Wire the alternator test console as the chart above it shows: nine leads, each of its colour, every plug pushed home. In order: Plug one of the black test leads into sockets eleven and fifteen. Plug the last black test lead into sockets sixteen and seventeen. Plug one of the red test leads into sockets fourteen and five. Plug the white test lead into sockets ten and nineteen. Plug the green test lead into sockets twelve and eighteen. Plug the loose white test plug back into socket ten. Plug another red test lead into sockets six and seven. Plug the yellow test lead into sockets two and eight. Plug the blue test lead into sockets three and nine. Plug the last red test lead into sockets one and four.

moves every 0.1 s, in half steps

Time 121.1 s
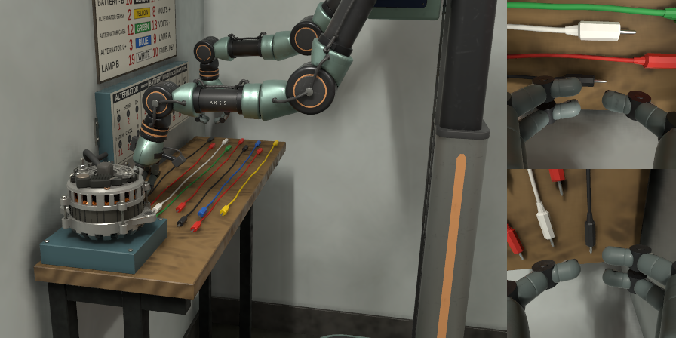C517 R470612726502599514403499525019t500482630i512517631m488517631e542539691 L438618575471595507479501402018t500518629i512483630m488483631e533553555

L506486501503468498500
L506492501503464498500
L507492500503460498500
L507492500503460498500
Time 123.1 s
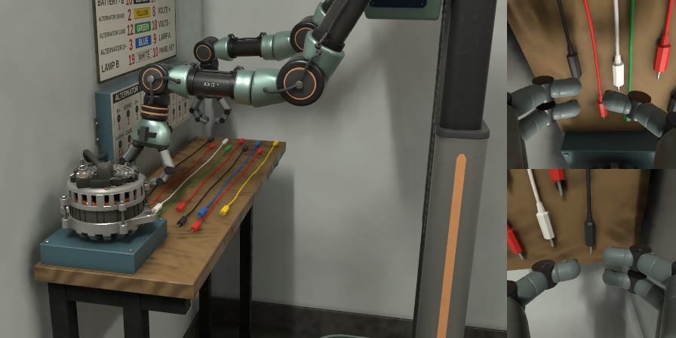C517 R470612726502599514403499525019t500482630i512517631m488517631e543539691 L444612576487598487593507463018t500518629i512483630m488483631e529550564

L503494500504478499500
L503496498502488499500
L503498498500494500500
hold
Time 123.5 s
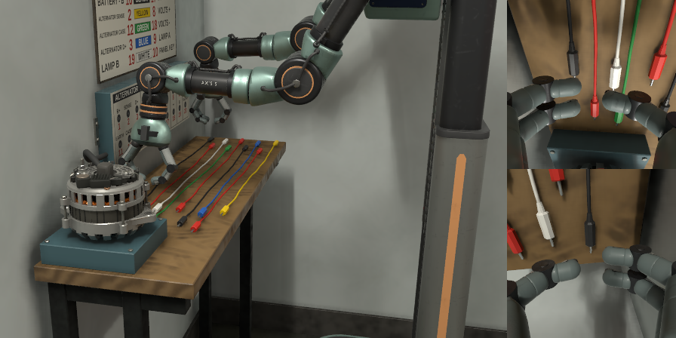C517 R470612726502599514403499525019t500482630i512517631m488517631e543539691 L444612576489599487596507474018t500518629i512483630m488483631e528549564

hold
hold
R502514496502502503500 L495514504502498499500
R500532493502504506500 L489532508502496499500
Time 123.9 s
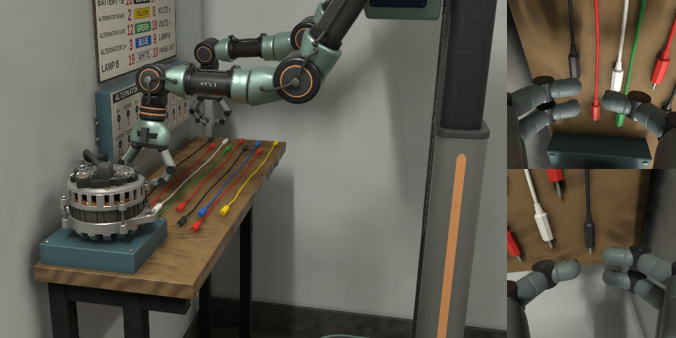C517 R470612726502599515403498526019t500482630i512517631m488517631e543540691 L444613576489599487596507475018t500518629i512483630m488483631e527549564

R500542490502504506500 L483544510500494500500
R499540491502502506500 L481544511
R501534494502502506500 L484534509501496502500
R500524497 L489524505
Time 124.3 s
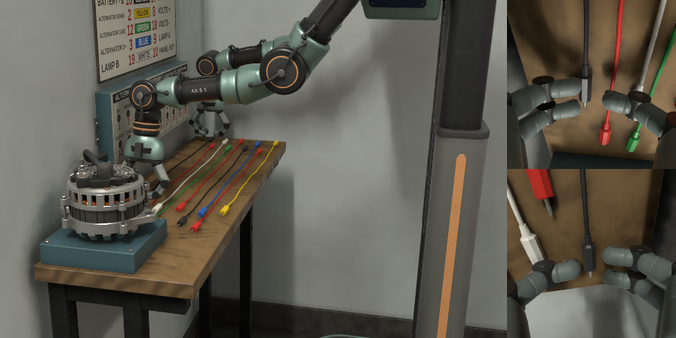C517 R469622725498599516404493528019t500482630i512517631m488517631e542540689 L440622579490599487597507478018t500518629i512483630m488483631e521544566

R503520498 L490520503
R503516498 L491516501500500500500
R499510498 L497508500498500494500
R494502502 L506500498499500491500
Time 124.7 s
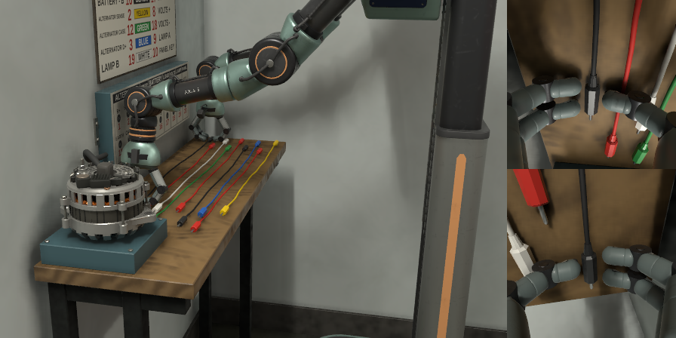C517 R469626725498599516404493528019t500482630i512517631m488517631e540538689 L438625579493599486598504478018t500518629i512483630m488483631e515540566

R496504501 L508500497500500493500
R500506500 L506506498
hold
hold
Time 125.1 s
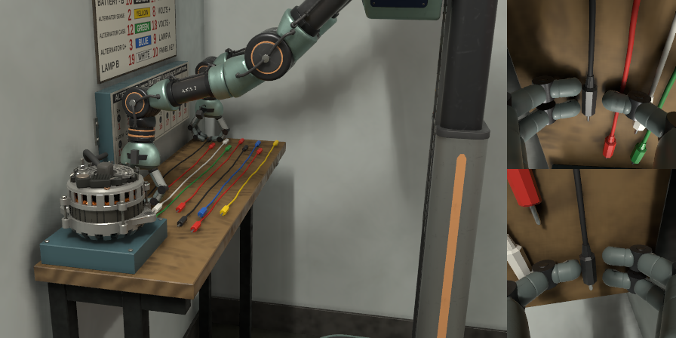C517 R468626725497599516404493528018t500482629i512517630m488517631e537536689 L439626579495599486598502478018t500518629i512483630m488483631e513538567

Rt500500501i500500501
Li500499501
R505504496
L504502499i500499502
R505504494i500499501 Lt500500501
L506502498
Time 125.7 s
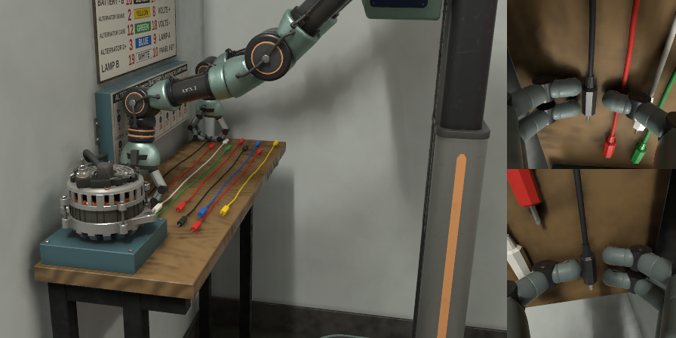C517 R468626725497599516404493528018t500482629i512517630m488517631e538536689 L439626579495599486598502478018t500518629i512484630m488483631e513538567

Rt500499502
Ri500500501
R506504495t500503501i500496501m500496500 Lt500496500i500503501m500505499
Rt500504500i500495500m500495500 Lt500495500i500505501
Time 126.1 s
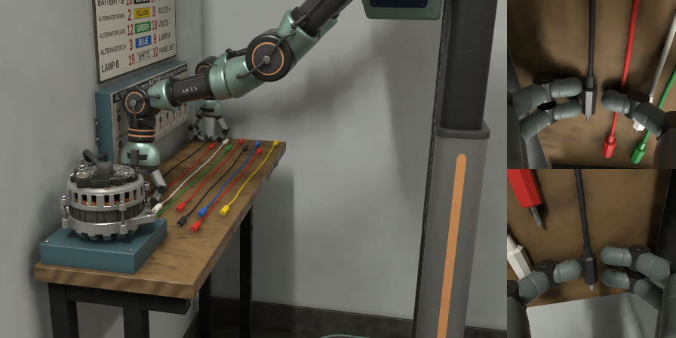C517 R468626725497599516404493528014t500484629i512515631m488516631e538536689 L439626579495599486598502478015t500516630i512484630m488485631e513538567

Rt500504500i500495500m500495500 Lm500505500
Rt500503500i500495500m500495500 Lt500496500i500505500m500505500
Rt500499500i500499500m500499500 Lt500501500i500501500m500501500
Rt500502498i500498499m500498498 Lt500497498i500503499m500503499
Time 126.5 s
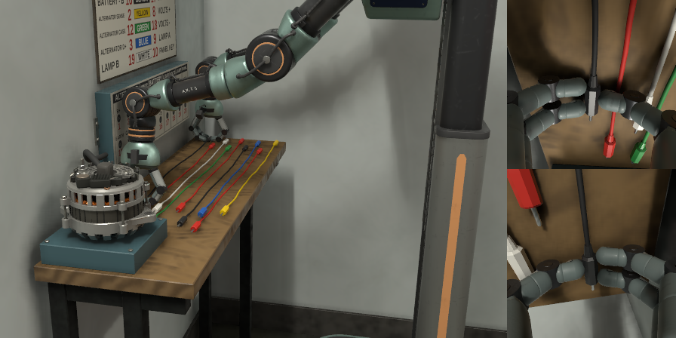C517 R468626725497599516404492528010t500485629i512512630m488513631e538537689 L439626579495599486598502478010t500515630i512488630m488488631e513538567

Rt500505497i500496498m500496497 Lt500494496i500505498m500505497
R506502495t500506497m500495497 Lt500492495i500507497m500507496
Rt500507497i500495498m500494498 Lm500506497
hold
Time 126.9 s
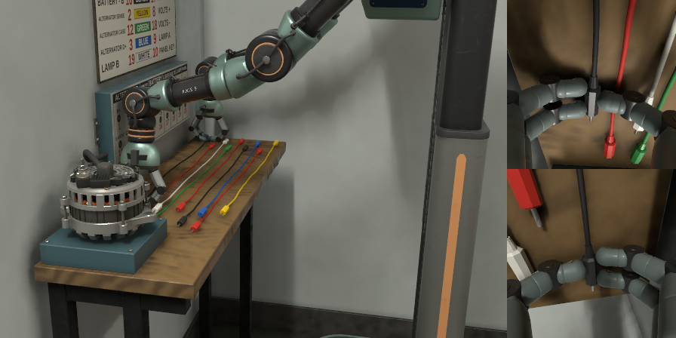C517 R468626725497599516404493528008t500487628i512512629m488512630e538537689 L439626579495599486598502478008t500514628i512488630m488489630e513539567

Ri500494498 Lt500493497
hold
hold
R503480490500500500500t500510494i500491496m500491495 L512484503t500489494i500510496m500509495
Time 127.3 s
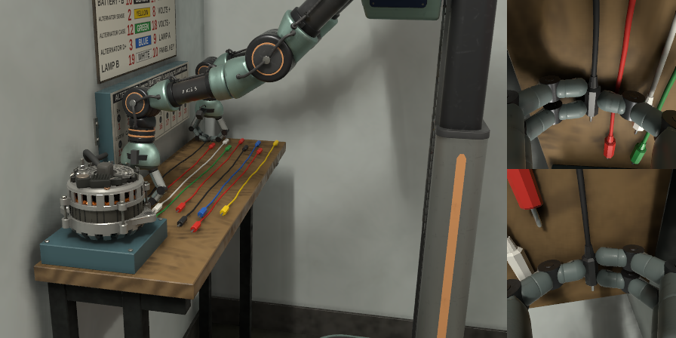C517 R468626725497599516404493528008t500487628i512512630m488512630e538537689 L439626579495599486598502478008t500513629i512488630m488489630e513539566

R501456484t500515491i500487494m500487493 L522468506500502500500t500484490i500513493m500513493
R502438479499494506500t500515490i500487493m500487492 L527460510501506502500i500514492m500514492
R510430476496488508500t500516490i500486492m500486492 L525462511502512503500
R516420474494480512500 L520474510502520503500t500484490
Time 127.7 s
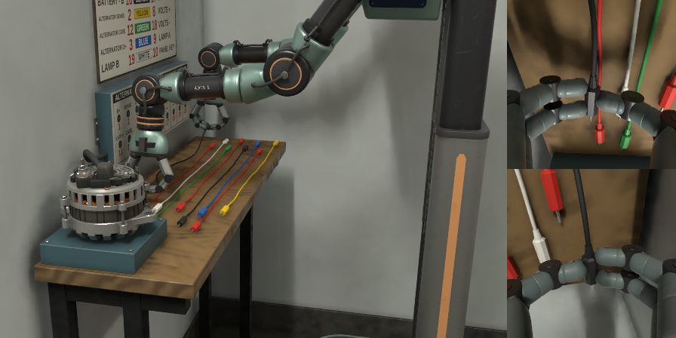C517 R468613720492599514403489522007t500487629i512511630m488511630e547544687 L444619582493599488596504472007t500512628i512489630m488489630e522545567

R514410472492472513500 L513486511502526503500
R518406470492468516500 L508492511504530505500
R516400468490468517500 L507492512504532505500
R518398467490468517500 L508494511504534505500
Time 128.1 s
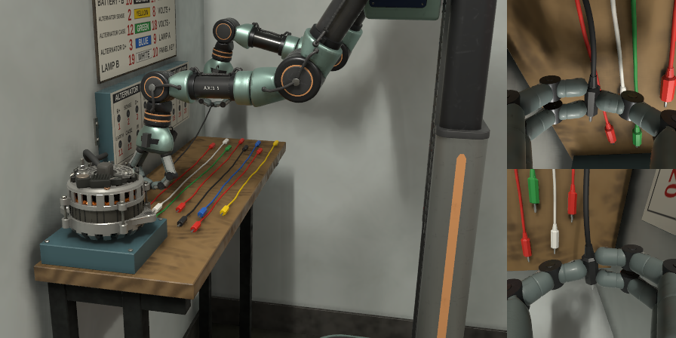C517 R471593713478597505403478501007t500487629i512511630m488511630e559550690 L445617584487599492587507452007t500512628i512489630m488489630e528548567

R515398467490468517500 L509492513505534506500
R515404467489466515500 L510492510504532505500
R513410463487466517500 L509488509504532505500
R508422457489466518500 L506486505504534505500
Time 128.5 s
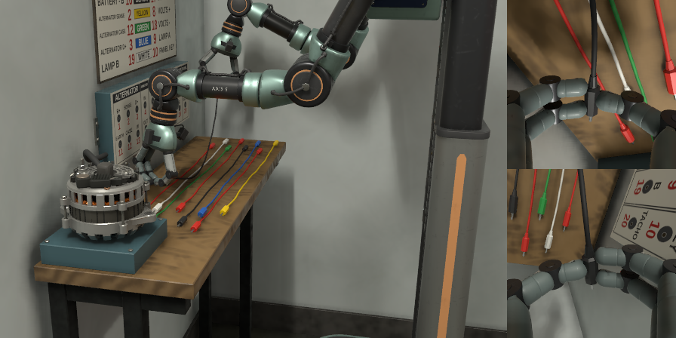C517 R473576707468594494407467483006t500487629i512511630m488511630e566549697 L446616587483599498575511435007t500512628i512489630m488489630e533551567

R505434452489466518500 L506484505502534503500
R503452446489466515500 L504482502502532503500
R498464440489466515500 L503480500501534502500
R492482434489466515500t500515491i500487493m500487493 L503478498501534502500
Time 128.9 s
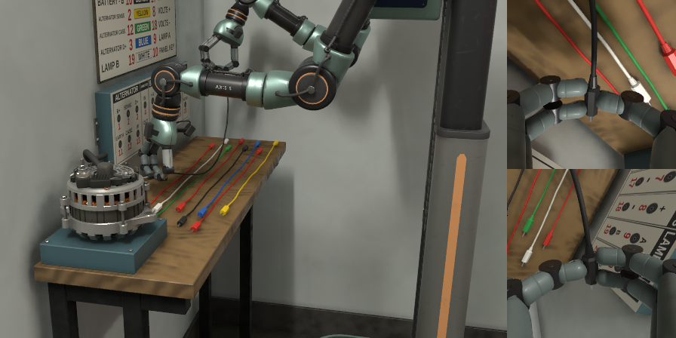C517 R474565695460589478418454465006t500487629i512511630m488511630e568549699 L447612588481598504556514419007t500512628i512489630m488489630e535552566

R488494429490468517500t500511493i500490494m500490495 L502476496501532502500
R485510422490468517500 L502472493500532500500
R482522417489466518500i500490494 L501468492498534501500
R477536410487466517500 L499466488498534501500
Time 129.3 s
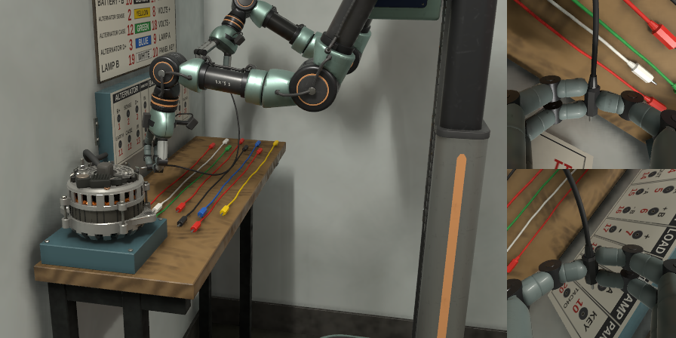C517 R470567679457581461435442451007t500487629i512511630m488511630e567552690 L447607587482598508535514407007t500512628i512489630m488489630e535553564

R474544410489468515500 L499466488497532500500
R474548407490468517500 L498462487497534500500
R474548407490466517500t500512492i500488493m500489494 L498462487497534500500
R474550407490466517500t500514491i500487492m500487493 L499462486497534500500
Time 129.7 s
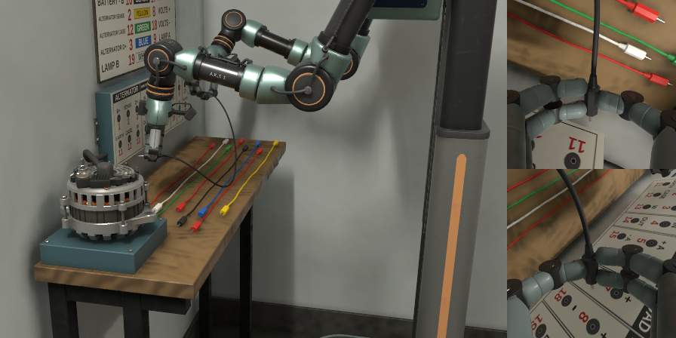C517 R464578657460572443458430442007t500487629i512511630m488511630e564555676 L446598584484598511508512401007t500512628i512489630m488489630e533552561

R472550407490466517500t500516489i500486491m500486492 L498460487497534500500
R473548408492468516500 L498462487496532498500
R471546410492468516500t500515490 L495464489496532498500
R467540428492476513500 L484480495497526500500
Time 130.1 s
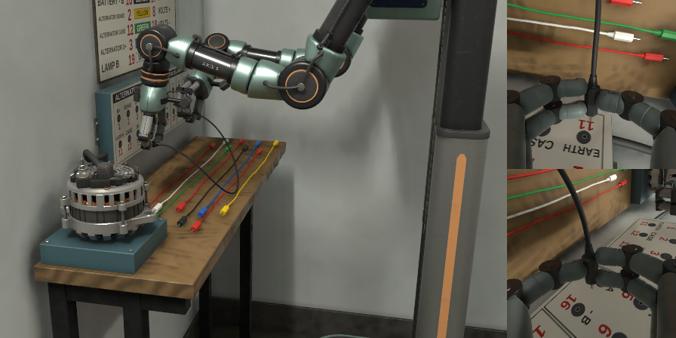C517 R457589638468563430481423439006t500487629i512511630m488511630e556552666 L445591582488599511485510402007t500512628i512489630m488489630e529551559

R461530449494484509500 L471494501498518501500
R459522471 L469508505500510500500
R462514485 L470512507
R476506495500500500500 L482510506
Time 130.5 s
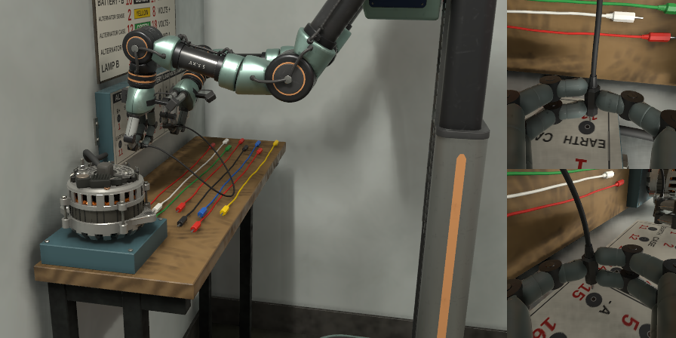C517 R449593632469561427486421440006t500487629i512511630m488511630e546547664 L438593583489599512479510403007t500512628i512489630m488489630e523547559

Rt500514491i500486492m500487493
Rt500511493i500489494m500490495
Rt500511494 L504496499
hold
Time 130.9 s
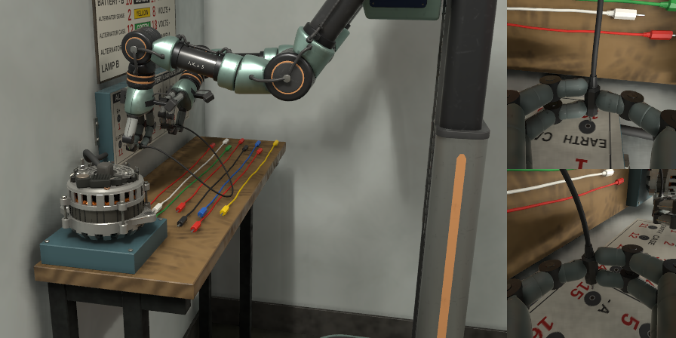C517 R448593632469561427486421440007t500487629i512511630m488511630e545546664 L438593583488599512479509403007t500512628i512489630m488489630e522547559

hold
hold
R501500502
hold
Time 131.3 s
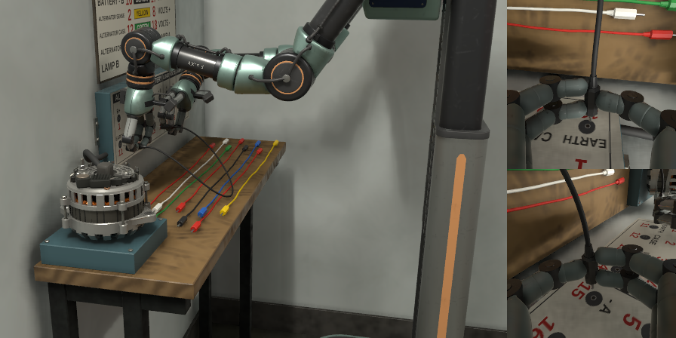C517 R448593632470561427486421440007t500487629i512511630m488511630e545546664 L438594583488599512479509403007t500512628i512489630m488489630e522547559

hold
R503496500
hold
R501496502 L501496502
R501494504501502502500 L498494504498500501500
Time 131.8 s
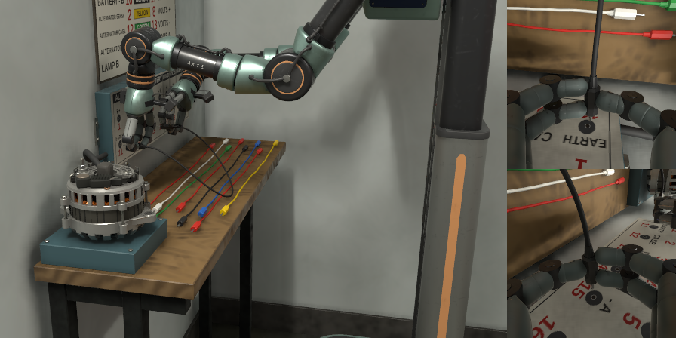C517 R448593632469561427486421440007t500487629i512511630m488511630e545546664 L438593583488599512479509403007t500512628i512489630m488489630e522547559

R499492506501504504500 L496492508
R500492507502504506500
R498492504501504504500 L500498503
R493496500 L496502501
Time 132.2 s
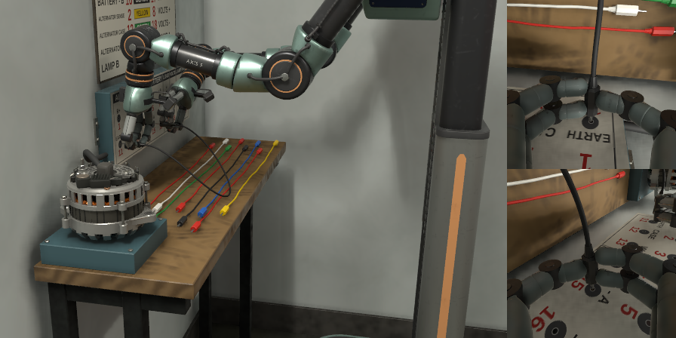C517 R447592634466561429486422440007t500487629i512511630m488511630e546547664 L437593584488599511479509403007t500512628i512489630m488489630e522546560

R490500497 L491502501
R490500500 L491500501
R494498502 L494498502
R497496502t500512493
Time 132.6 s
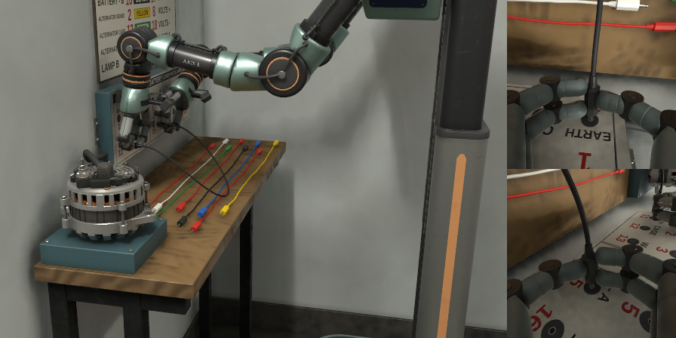C517 R446593634466561428486421440007t500487629i512511630m488511630e544546665 L435593584488599511479509403007t500512628i512489630m488489630e520545560

Rt500513491i500487492m500489493
Rt500515490i500486491m500487493
Rt500516490i500485491
R494496502 L494496502
R486496505500498500500 L487498502
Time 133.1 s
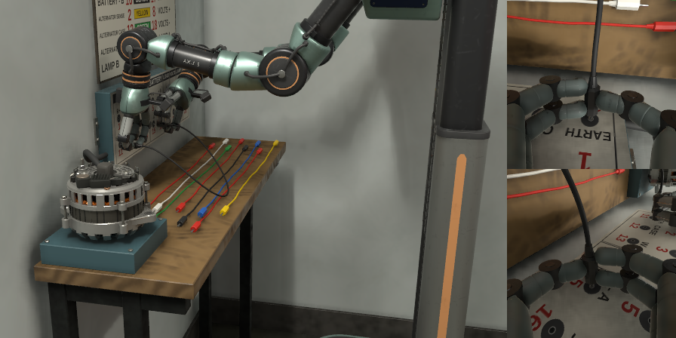C517 R445592634466561428486421440006t500487629i512511630m488511630e544545665 L435593584488599511479509403007t500512628i512489630m488489630e519545561

R478496506 L479498505
R473496507 L475498506
R473496507 L472496506
R470496507 L470498507
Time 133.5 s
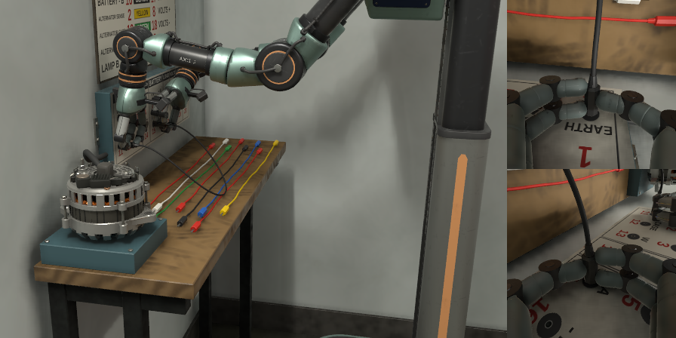C517 R443592634467561428486421440006t500487629i512511630m488511631e539542667 L433593585488599511479509403007t500512629i512489630m488489630e516542561

R479496505 L479498505
R486496505t500516489i500486492m500486492 L487498502
R492496503 L494498502
R498496501501500502500 L500498500
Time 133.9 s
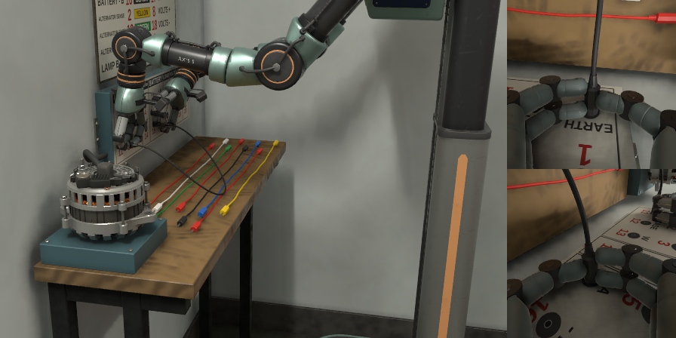C517 R443592634466561428486421440006t500487629i512511630m488511630e540542666 L433593585488599512479509403007t500512629i512489630m488489630e516542561

R503496500 L503498500
R504496499 L504498499
R504496499 L506498501
hold
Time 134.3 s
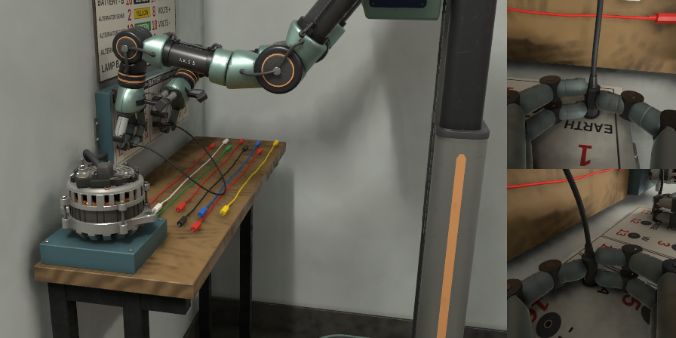C517 R443592634466561428487421440006t500487629i512511630m488511631e541544666 L433593585487599511479509403007t500512629i512489630m488489630e518544561

Rt500513491i500488493m500489493
Rt500511493i500490495m500490495
hold
Rt500507496i500494497m500495497 Lt500491495i500508496m500508496
Rt500501500i500499500m500499500 L504498499t500499500i500501500m500501500
Rt500499500i500501500m500501500 Lt500501500i500499500m500499500
Rt500498500i500502500m500503500 Lt500502500i500498500m500497500
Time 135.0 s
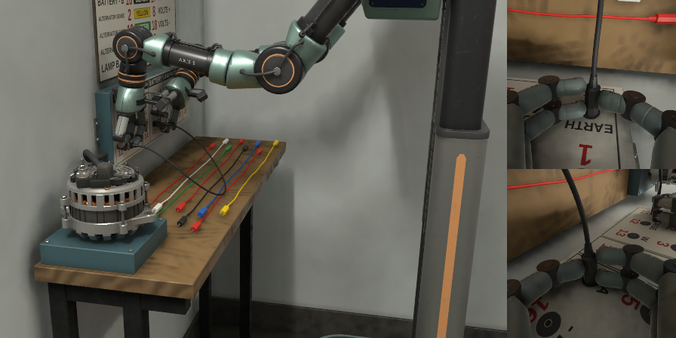C517 R443592634466561428487421440010t500485630i512512631m488511631e542544666 L433593585488599512479509403010t500514629i512487631m488488630e518544561

Rt500497499i500503499m500504500 L503500500t500503499i500497499m500496499
R502498499t500497499i500504499m500505500 Lt500503499i500497499m500497500
Rt500497500m500503500 Lm500498500
Rt500499500m500503500 Lt500501500i500498500m500498500
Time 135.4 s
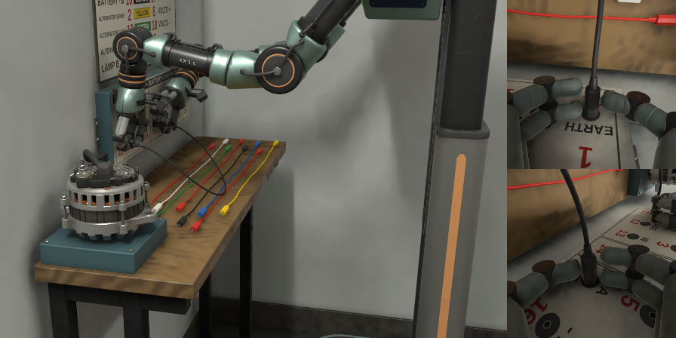C517 R443592634466561428487421440018t500482629i512516630m488516631e541544666 L433594585488599511479509403017t500517628i512484630m488484630e518544561

Lt500501501
Rm500501500
Lm500499501
hold
R501498502
L500498500
R510494503 L506492498
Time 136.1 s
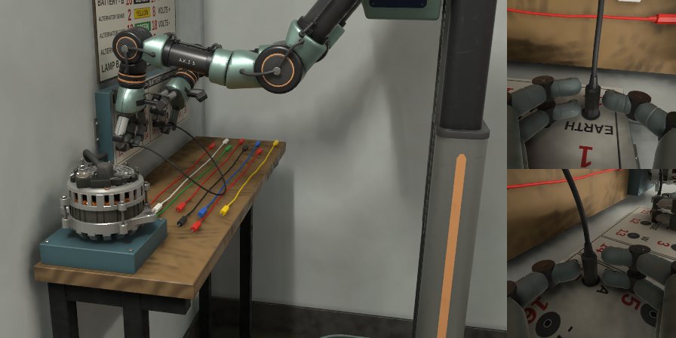C517 R443592634466561428487421440018t500482629i512517630m488517631e541544666 L433594585488599511479509403018t500518629i512483630m488483631e518544561

R529486509 L520480493
R545484517502504499500 L535474487498496501500
R556490526505510494500 L546476479498490501500
R556498533506518488500 L546486474500482500500
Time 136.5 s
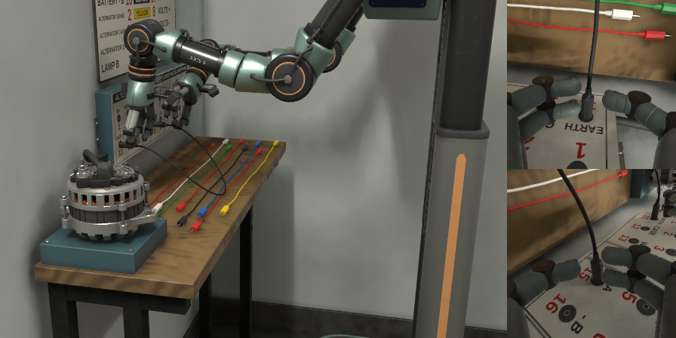C517 R452590639464564432481423438018t500482629i512517630m488517631e550549665 L440589582487599510484508402018t500518629i512483630m488483631e523547559

R549506541508526484500 L534496468500472500500
R539512543511530482500 L524502465500466500500
R533514545510530480500 L521504465500466500500
R534514547510532480500 L521504465500466500500
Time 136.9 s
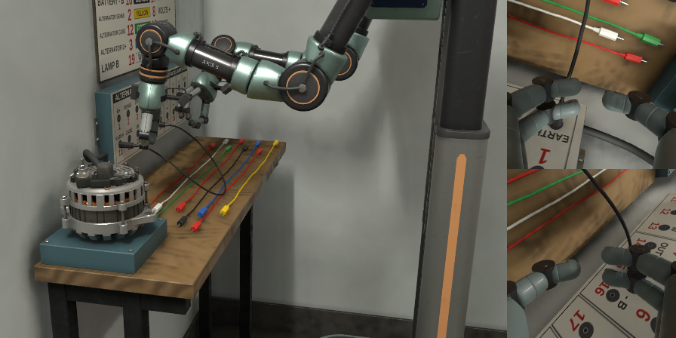C517 R460593648460573445458432440018t500482629i512517630m488517631e561554665 L445590574484599507507508401018t500518629i512483630m488483631e529551555

R537512547511532482500 L521504465500466500500
R539512546513530481500 L522504466500464500500
R536514546513530481500 L522504466500466500500
R534514547512532479500 L521506467500466500500
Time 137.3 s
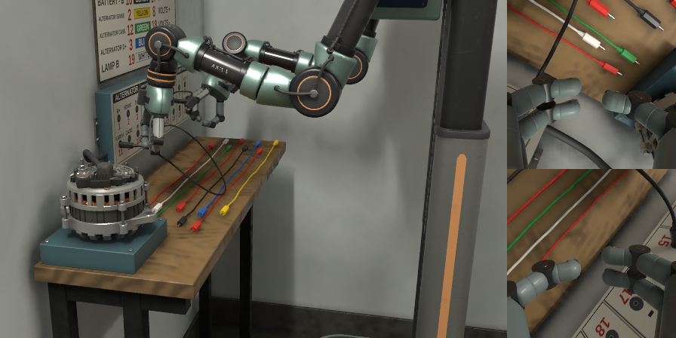C517 R468597659460583461436445446018t500482629i512517630m488517631e568557665 L449591567483598503532508406018t500518629i512483630m488483631e534554550

R534514547510532480500 L522510472500466500500
R534514547511530482500 L522512472500466500500
R536514546513530481500 L523514474499464498500
R536512546513530481500 L522514476500466500500
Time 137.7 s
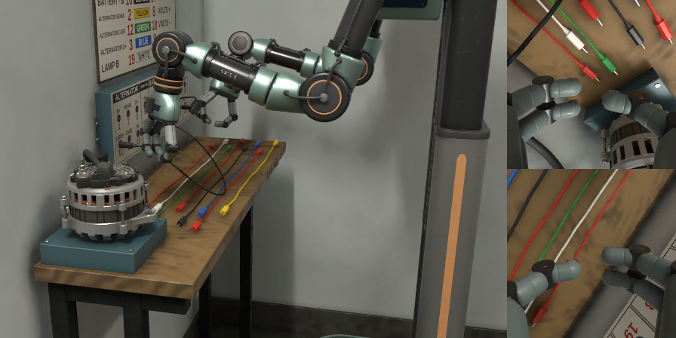C517 R475600669466591477419459459018t500482629i512517630m488517631e572558666 L454594561483599499555508417018t500518629i512483630m488483631e538555546

R536514546513532481500 L522518476498466501500
R534514547511532482500 L522520476498464501500
R533514545510530480500 L522520479499464498500
R534514547512532479500 L521522482500466500500
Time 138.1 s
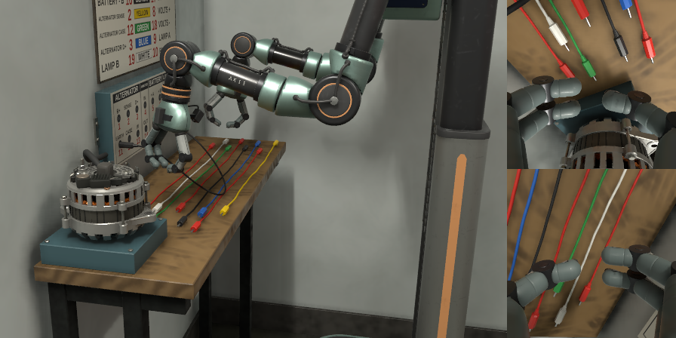C517 R482603679475597491406474476018t500482629i512517630m488517631e573558668 L458598556484599494574508434018t500518629i512483630m488483631e543556544

R534514547513532481500 L521526485500466500500
R534514547513530481500 L522526486500466500500
R534514547513530481500 L524528485499466498500
R533514548510532480500 L522528486500466500500
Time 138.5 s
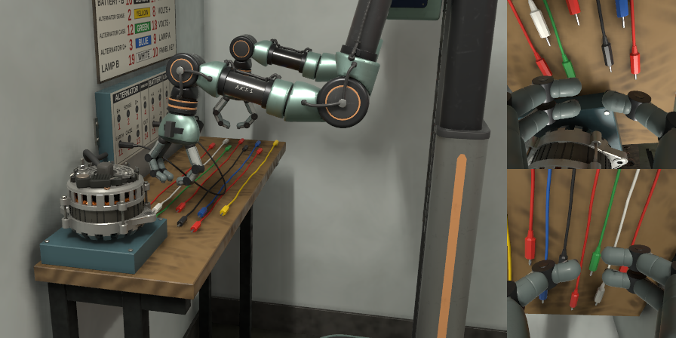C517 R489607689489599504401489497018t500482629i512517630m488517631e573558670 L462605553487599490589507454018t500518629i512483630m488483631e547557543

R533514548511530482500 L521528487500466500500
R530512545511528482500 L521526487500468500500
R528512539510526483500 L519520489500474500500
R521508529508520487500 L515516489500480500500
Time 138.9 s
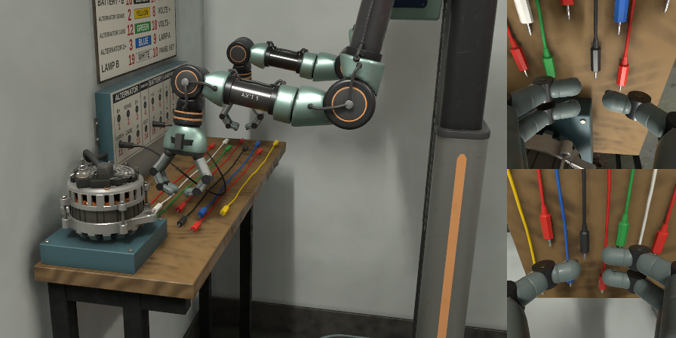C517 R495610699503599512401501516018t500482629i512517630m488517631e571557674 L466610551489599487596507474018t500518629i512483630m488483631e550558542

R517504520506514491500 L510512493500486500500
R510502510504508495500 L505506496500490500500
hold
hold
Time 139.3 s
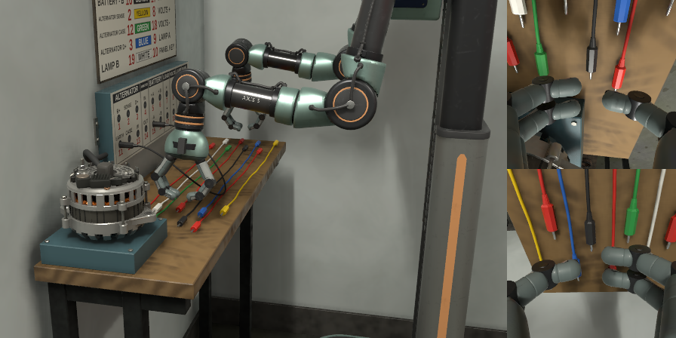C517 R497610701507599514402504521018t500482629i512517630m488517631e570557675 L467611550490599487598507480018t500518629i512483630m488483631e550558541

hold
R503498500
R503502500 L503500500
R502520496 L502512506499502496500
R504542492498498501500 L500526510499502491500
R503552490 L498534514497500490500
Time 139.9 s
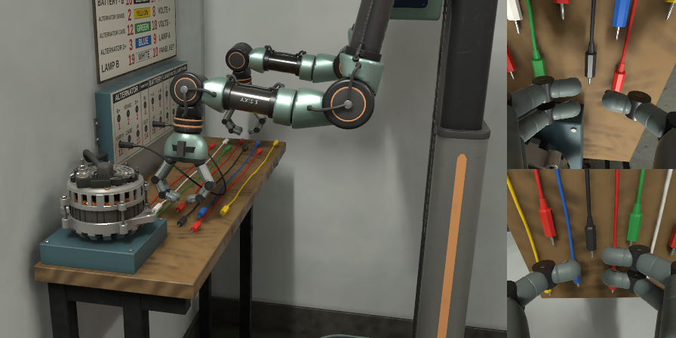C517 R497615700507599514402504521018t500482629i512517630m488517631e571557675 L467614551493599486598504479018t500518629i512483630m488483631e549558543

R501550492 L498538514497500490500
R501538494 L501532512499502491500
R503530498 L501526509498502494500
R504516499 L502520503
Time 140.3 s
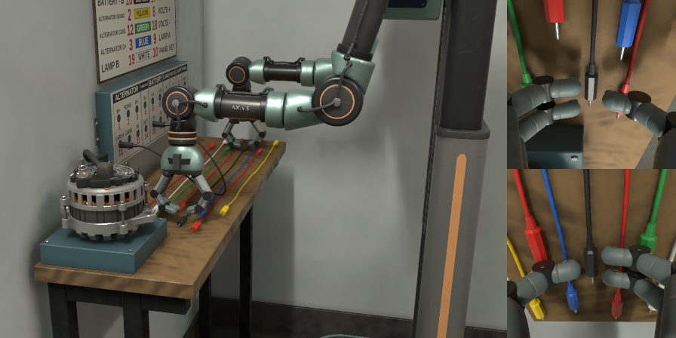C517 R497624699507599513402504520018t500482629i512517630m488517631e570557673 L466621554500599485598497478018t500518629i512483630m488483631e545557547

R504506499 L501518502
R504502499 L500516500
R504504499 L502514499
R503504500 L502510499
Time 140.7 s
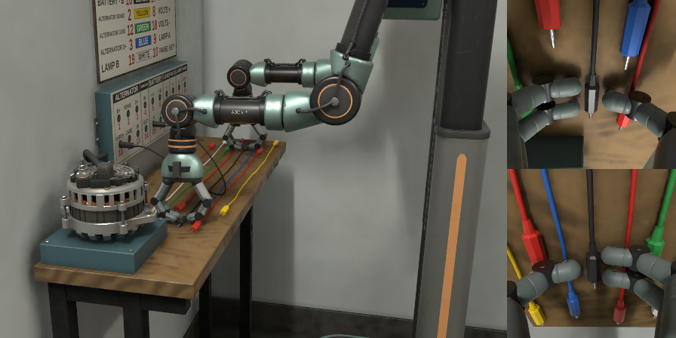C517 R497625699506599513402503520018t500482629i512517630m488517631e571557673 L466625554500599484598497478018t500518629i512483630m488483631e544557548

Rt500500501
L503500500
Rt500503501i500497501m500496500 Lt500496500i500502501m500504500
Rt500505500i500496500m500495500 Lt500495500i500504501m500505500
